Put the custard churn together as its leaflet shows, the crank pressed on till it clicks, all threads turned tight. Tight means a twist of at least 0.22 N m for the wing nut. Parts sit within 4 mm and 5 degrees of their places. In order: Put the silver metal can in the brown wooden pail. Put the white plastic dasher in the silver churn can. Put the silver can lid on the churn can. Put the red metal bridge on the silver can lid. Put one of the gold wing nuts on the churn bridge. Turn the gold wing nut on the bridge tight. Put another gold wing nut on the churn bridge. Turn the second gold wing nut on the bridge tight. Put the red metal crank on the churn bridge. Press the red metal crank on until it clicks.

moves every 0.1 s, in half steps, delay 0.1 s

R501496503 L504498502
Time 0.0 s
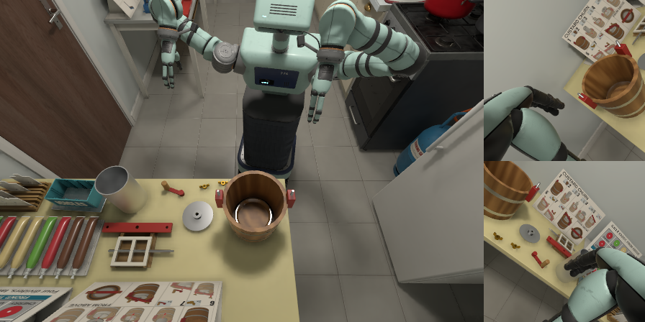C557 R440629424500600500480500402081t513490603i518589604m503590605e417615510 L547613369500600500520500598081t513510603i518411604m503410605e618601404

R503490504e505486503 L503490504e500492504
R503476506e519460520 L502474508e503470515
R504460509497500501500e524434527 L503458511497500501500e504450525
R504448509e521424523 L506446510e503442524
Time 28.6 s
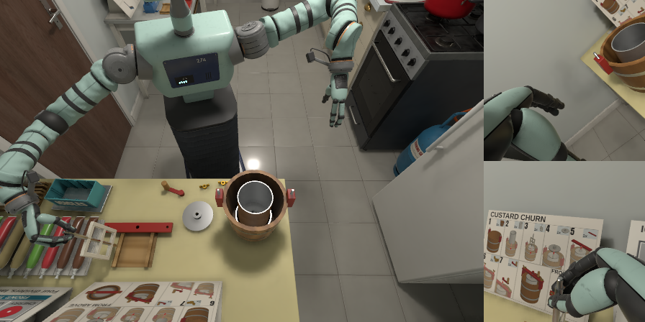C557 R383650294571570498498499400003t513531605i518547605m503547606e336644386 L564627377500600499492501600081t513510603i518411604m503410605e579592473

hold
hold
R503496504
hold
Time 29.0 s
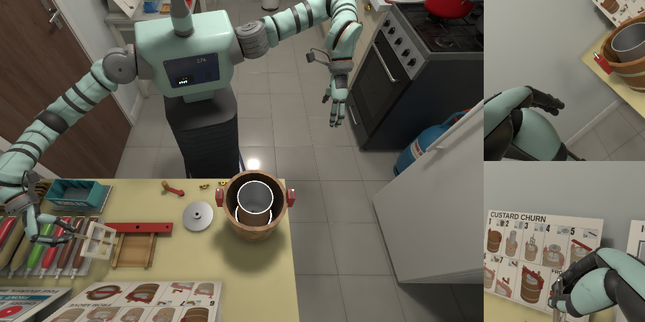C557 R384650294571570498498499400003t513531605i518547605m503547606e336644386 L564627377500600499492501600081t513510603i518411604m503410605e579592473

R503496504
hold
hold
Rt499508497i499496498m501496498
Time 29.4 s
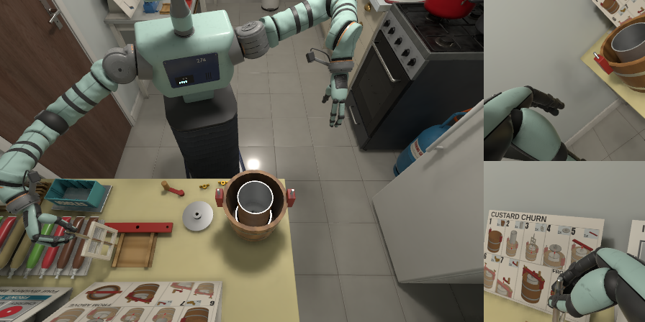C557 R384650294571570498498499400003t513531605i518547605m503547606e336644386 L564627377500600499492501600081t513510603i518411604m503410605e579592473

R499490502
R499478502
R504466505
R515458506500498500500
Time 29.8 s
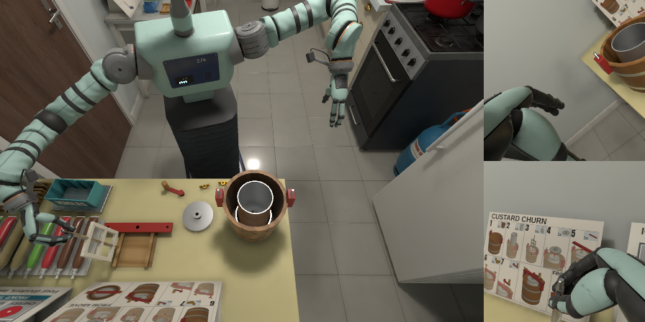C557 R384648294571570498498500400003t512531605i518547605m503548606e336643386 L564627377500600499492501600081t513510603i518411604m503410605e579592473

R531454510500496500500
R551452515499496502500
R569450520499494502500t501508498m500496499
R581444522499490502500
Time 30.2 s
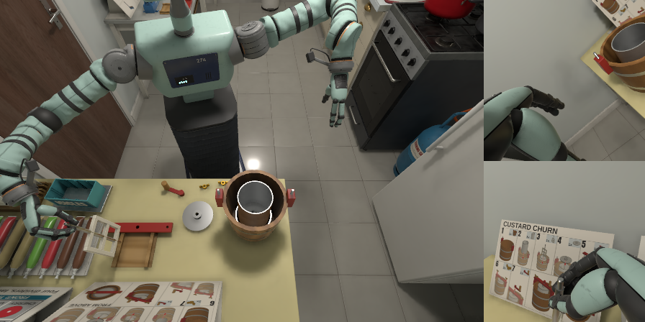C557 R393639296570571500501499400003t512531605i518547605m503548606e336638383 L564627377500600499492501600081t513510603i518411604m503410605e579592473

R588440523499488502500
R592440523500488500500
R592442523500488500500
R592442523499486502500
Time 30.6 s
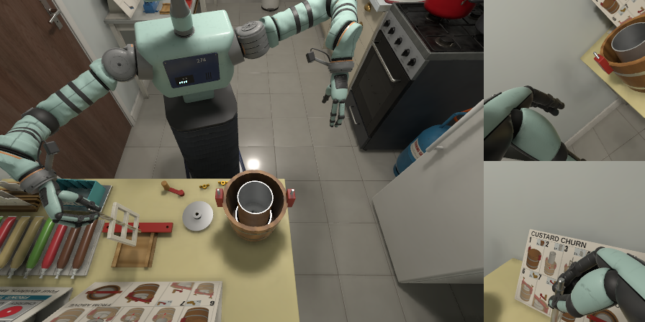C557 R413627301569572506509499400003t512531605i518547605m503548606e340632376 L564627377500600499492501600081t513510603i518411604m503410605e579592473

R593444526499486502500
R593444526499484502500e558480452
R592442523497484501500
R592444523497484501500
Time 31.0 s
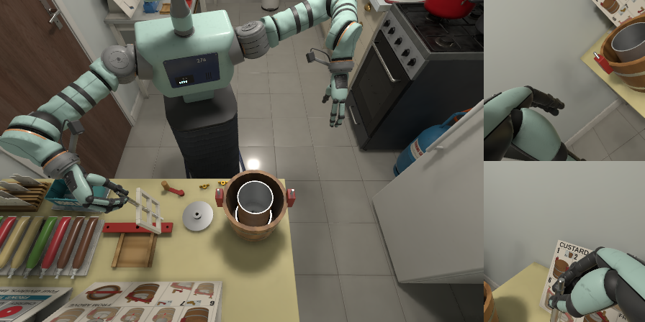C557 R433615306566574513521499402003t512531605i518547605m503548606e351625365 L564627377500600499492501600081t513510603i518411604m503410605e579592473

R592444523499484502500
R592444523499484502500
R591446525497486501500
R593448526497486501500
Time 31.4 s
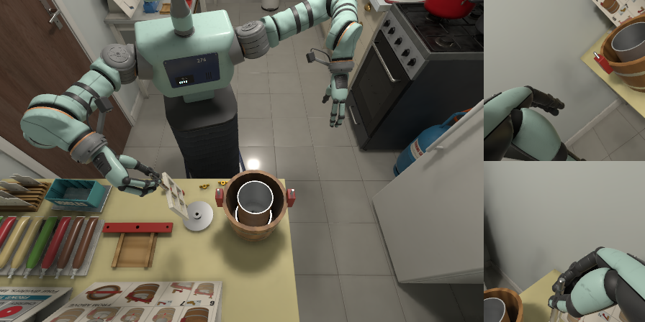C557 R454604310563575521533499405003t512532605i518547605m503547606e366617356 L564627377500600499492501600081t513510603i518411604m503410605e579592473

R594448524497484501500
R594450524497484501500
R596454525497486501500e596466491
R596456525497488501500
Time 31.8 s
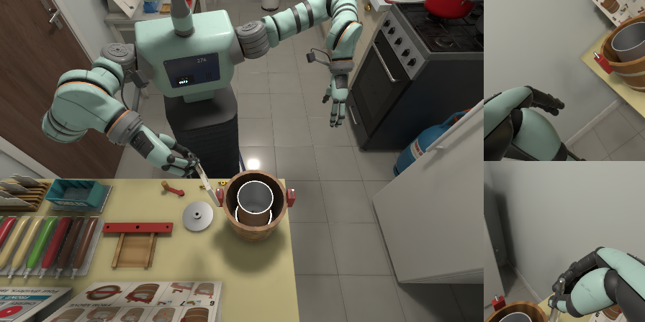C557 R476594316558577527544499410003t512532605i518547605m503547606e385608352 L564627377500600499492501600081t513510603i518411604m503410605e579592473

R591464525497488501500
R586472522498490499500
R576486519498492499500
R564504517498492499500
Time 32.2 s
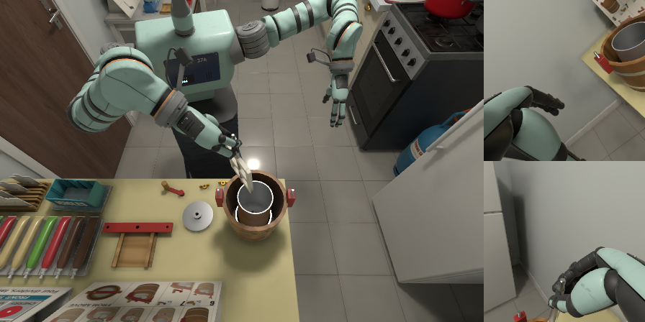C557 R496587321554578532552499414003t512532605i518547605m503548606e405600353 L564628377500600499492501600081t513510603i518411604m503410605e578592473

R548522513496494498500
R531542510498494499500
R515558506498494499500
R505566503498494499500
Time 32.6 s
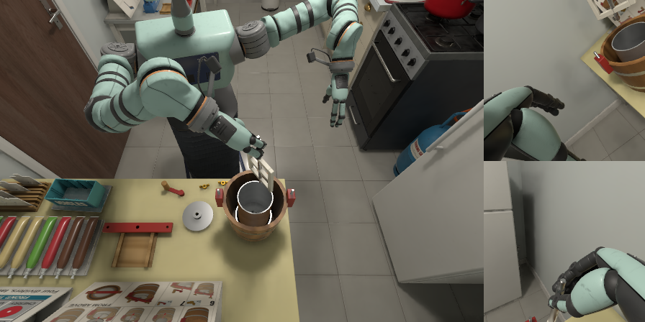C557 R506595323552578534557498418003t512532605i518547605m503548606e414602354 L564627377500600499492501600081t513510603i518411604m503410605e579592473

R499562502
R497550501500496500500m501495498
R496538503
R496528503
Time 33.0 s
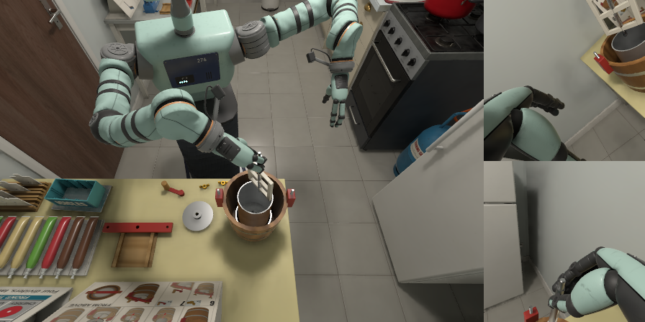C557 R507608323551579535559497419003t512532605i518547605m503547606e412612352 L564627377500600499492501600081t513510603i518411604m503410605e578592473

R496516503
hold
hold
hold
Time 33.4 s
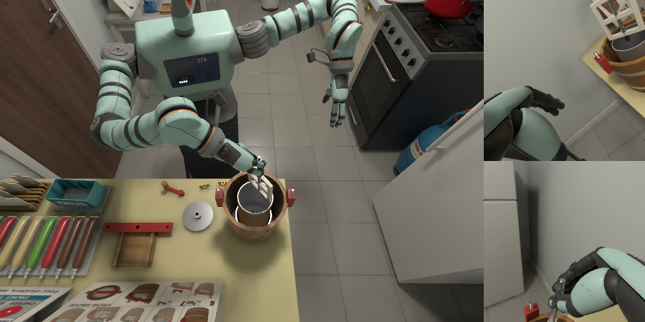C557 R507612323551579535559497419003t513531605i518547605m503547606e411615352 L564627377500600499492501600081t513510603i518411604m503410605e578592473

hold
hold
R493496501
hold
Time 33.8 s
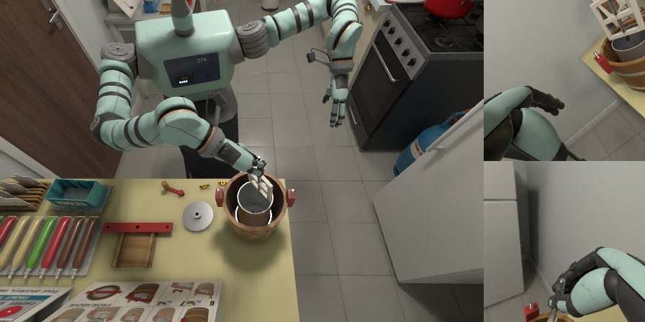C557 R507611323551579535559497420003t513531605i518547605m503547606e411615352 L564627377500600499492501600081t513510603i518411604m503410605e578592473

hold
hold
R497494505495500504500
R498494508488500509500
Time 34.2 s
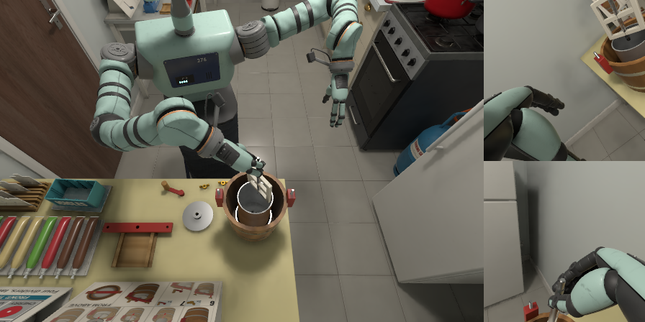C557 R507612323551579534559497420003t513531605i518547605m503547606e411615352 L564627377500600499492501600081t513510603i518411604m503410605e578592473

R499494506488500509500
R497494505493500505500
R496496503496500503500
hold
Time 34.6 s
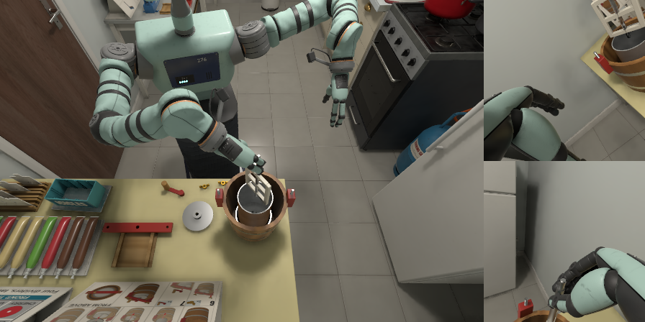C557 R507611324546584529560495420003t513531605i518547605m503547606e411613352 L564627378500600499492501600081t513510603i518411604m503410605e578592473

hold
hold
R498494504496500503500
R498494504494500506500
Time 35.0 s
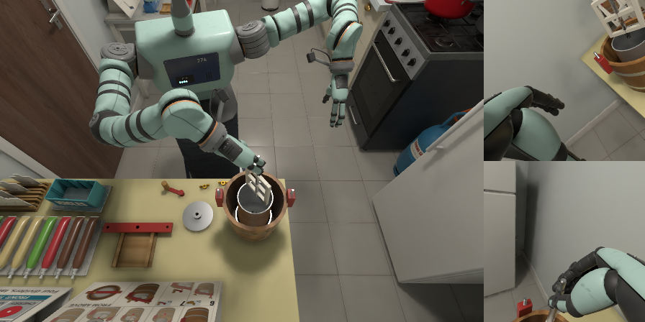C557 R507611323546584528560495420003t513531605i518547605m503547606e411612352 L564627377500600499492501600081t513510603i518411604m503410605e579592473

R498494504494500506500
hold
R498496504497500501500
hold
